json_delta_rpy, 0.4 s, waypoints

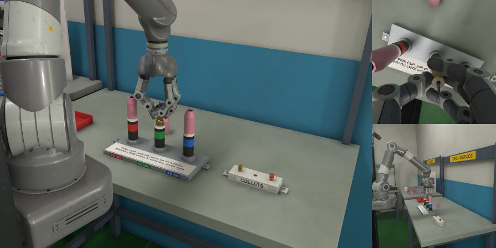R 486 117 149, 0 -1 -100, 52 -85 0, 15, tips 0 -13 173, 30 -2 170, 0 25 179, -30 -3 170. Camera -243 -601 570, 70 58 -41, 65 -76 3

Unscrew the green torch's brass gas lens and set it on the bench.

{"arm": {"position": {"x": -1.0, "y": -5.0, "z": 1.2}, "rotation": {"roll": 0.4, "pitch": -0.4, "yaw": 48.2}, "grip": 0.00, "thumb": {"thumb_x": 0.0, "thumb_y": 20.9, "thumb_z": -9.6}, "index": {"index_x": 0.0, "index_y": 1.7, "index_z": 1.8}, "middle": {"middle_x": 0.0, "middle_y": -28.1, "middle_z": -10.0}, "ring": {"ring_x": 0.0, "ring_y": 1.7, "ring_z": 1.8}}}
